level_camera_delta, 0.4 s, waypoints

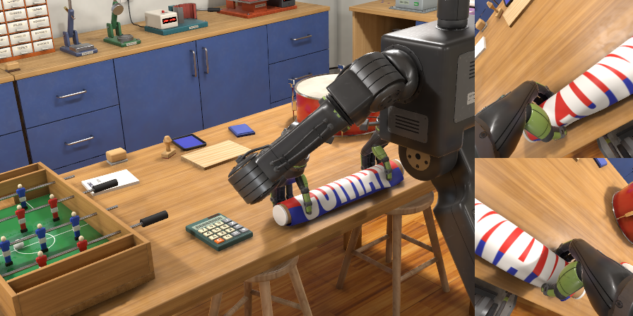R 360 825 1768, 20 93 -30, -54 36 76, 54, tips 15 10 124, 21 78 125, 4 79 125, -13 81 122, -28 80 109. L 112 825 1591, 19 94 -29, 54 -35 -77, 53, tips 15 -8 124, 21 -75 125, 4 -76 125, -12 -76 122, -28 -77 109. Base. Camera 851, -2 39 92, 100 6 0

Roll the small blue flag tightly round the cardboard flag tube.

R500500500500500500532t500488500i500521500m500519500r500515500l500516498 L500500500500500500532t500511500i500477500m500479500r500480500l500481498 B500500500
